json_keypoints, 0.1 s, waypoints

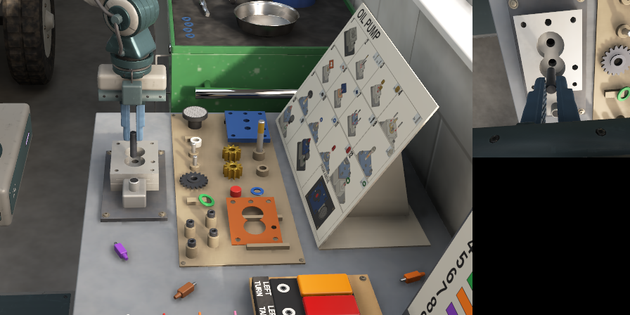R 408 -180 101, 0 0 -100, 100 -1 0, 11. Base. Camera 431 -1311 766, 12 84 -53, 99 -11 5
{"arm": {"points": [408.6, -180.2, 220.6, 392.7, -179.9, 100.7, 423.3, -180.1, 100.5]}, "base": [0.0, 0.0, 0.000]}

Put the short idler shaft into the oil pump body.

{"arm": {"points": [408.8, -180.3, 217.4, 398.2, -180.1, 97.4, 418.2, -180.4, 97.3]}, "base": [-0.6, 0.0, 0.000]}
